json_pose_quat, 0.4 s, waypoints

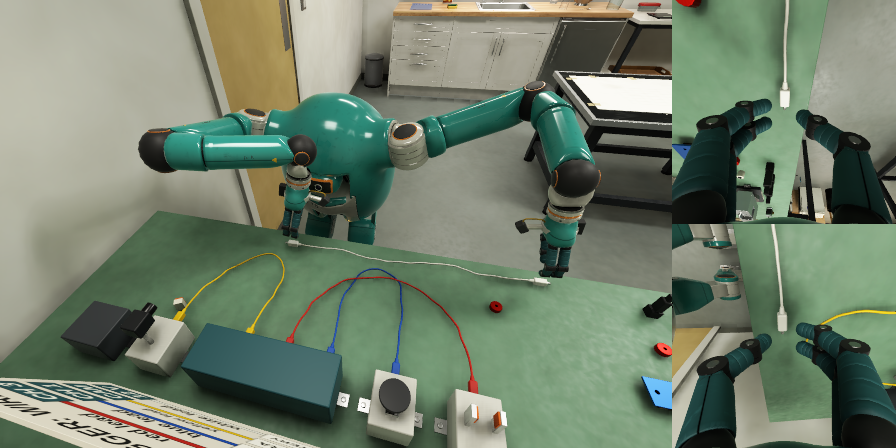R 323 -34 923, 7 -17 -98, 100 7 6, 27, tips 0 -23 145, 12 21 147, -12 21 147. L 309 595 921, 5 17 -98, -100 2 -5, 26, tips 0 22 145, 12 -21 146, -12 -21 147. Base. Camera 874 247 1499, -70 -21 -68, -25 97 -3
{"right": {"position": [0.323, -0.034, 0.923], "rotation": [0.084, 0.680, 0.727, -0.039], "gripper": 0.027, "thumb": [0.000, -0.023, 0.145], "index": [0.012, 0.021, 0.147], "middle": [-0.012, 0.021, 0.147]}, "left": {"position": [0.309, 0.595, 0.921], "rotation": [0.080, -0.699, 0.710, 0.043], "gripper": 0.026, "thumb": [0.000, 0.022, 0.145], "index": [0.012, -0.021, 0.146], "middle": [-0.012, -0.021, 0.147]}, "base": [0.000, 0.000, 0.000]}

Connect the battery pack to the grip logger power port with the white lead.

{"right": {"position": [0.322, -0.035, 0.866], "thumb": [0.000, -0.023, 0.146], "index": [0.012, 0.022, 0.147], "middle": [-0.012, 0.022, 0.147]}, "left": {"position": [0.309, 0.593, 0.866], "rotation": [0.080, -0.698, 0.710, 0.044], "gripper": 0.027, "thumb": [0.000, 0.023, 0.146], "index": [0.012, -0.022, 0.146], "middle": [-0.012, -0.022, 0.146]}}
